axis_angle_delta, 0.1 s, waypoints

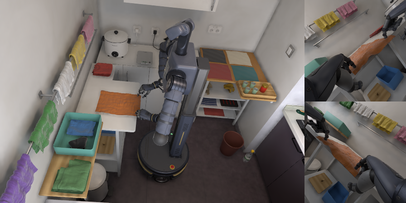R 285 -147 -6, 52 26 -81, 73 35 58, 30, tips 15 16 125, 15 78 126, 6 44 74, -10 40 66, -21 39 60. L 283 80 -5, 54 -23 -81, -74 32 -58, 30, tips 15 -16 124, 15 -78 125, 6 -43 74, -10 -40 66, -22 -39 59. Base. Camera 253 1202 1370, -4 -69 -73, -99 -5 9

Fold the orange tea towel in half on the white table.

right position: 0.1 0.1 -0.2; rotation: 0.40 -0.91 -0.03 5.3; gripper: 2.3; thumb: 0.0 0.5 -0.1; index: 0.1 -0.5 -0.1; middle: 0.0 0.0 -0.2; little: -0.1 0.0 -0.1
left position: 0.0 -0.2 -0.3; rotation: -0.42 -0.90 -0.14 5.4; gripper: 2.5; thumb: 0.0 -0.4 0.0; index: 0.1 0.4 0.0; middle: 0.0 0.0 0.0; ring: 0.0 0.0 0.0; little: 0.0 0.0 0.0
base: 0.0 0.0 0.0
